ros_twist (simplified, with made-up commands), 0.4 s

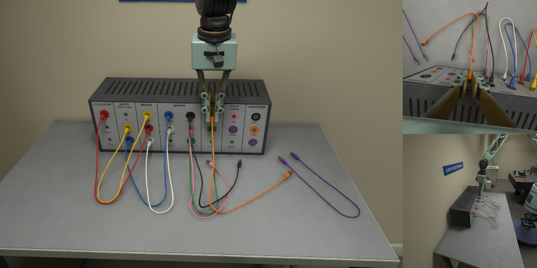R 786 242 173, 5 0 -100, 0 100 0, 12. Base. Camera -7 254 619, 84 2 -55, 3 -100 0

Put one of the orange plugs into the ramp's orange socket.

twist: {linear: {x: -0.016, y: 0.000, z: 0.000}, angular: {x: 0.00, y: 0.03, z: 0.00}}
gripper: {position: 0.022}
cmd_vel: {linear: {x: 0.001, y: 0.000}, angular: {z: -0.002}}
